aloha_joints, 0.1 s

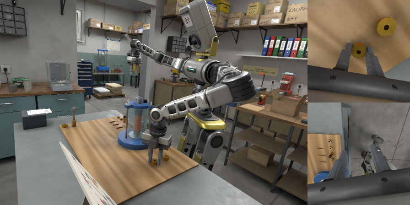R joints 106 70 -87 104 -79 107 -94, 400 -349 1151, 0 0 -100, -76 -65 0, 47. L joints 89 68 -119 106 -99 62 95, 383 341 878, 0 0 -100, -82 57 0, 29. Torso joints 484. Base. Camera 573 960 1301, -25 -93 -26, -97 23 9
[1.552, 1.180, -2.069, 1.846, -1.729, 1.080, 1.666, 0.26, 1.858, 1.221, -1.511, 1.817, -1.387, 1.862, -1.646, 0.42, 0.484, 0.000, 0.000, 0.000]

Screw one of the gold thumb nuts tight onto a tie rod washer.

[1.557, 1.184, -2.067, 1.850, -1.726, 1.087, 1.665, 0.17, 1.858, 1.221, -1.511, 1.817, -1.387, 1.862, -1.645, 0.42, 0.484, 0.000, 0.000, 0.000]
